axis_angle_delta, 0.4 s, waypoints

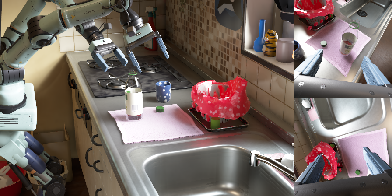R 422 -557 285, 40 -19 -90, -90 11 -43, 94. L 354 -240 196, 39 -70 -60, -87 -49 0, 94. Camera 11 -2014 706, 24 91 -34, 96 -26 -2

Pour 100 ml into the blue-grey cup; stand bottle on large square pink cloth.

right position: 0.0 0.0 0.0
left position: -0.2 0.8 1.1; rotation: 0.85 0.37 0.37 3.1
